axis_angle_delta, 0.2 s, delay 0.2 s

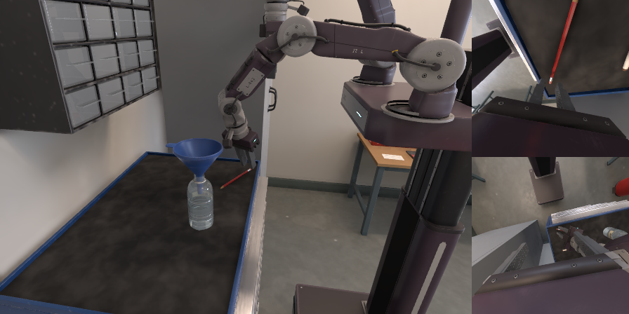R 404 -52 1302, 0 0 -100, 0 100 0, 110. L 464 -7 995, -19 -37 -91, 88 -47 1, 26. Camera 372 878 1435, 14 -90 -42, -99 -16 1

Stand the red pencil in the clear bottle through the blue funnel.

right position: 0.0 0.0 0.0
left position: -0.1 -0.3 -0.4; rotation: -0.33 0.72 0.61 0.1
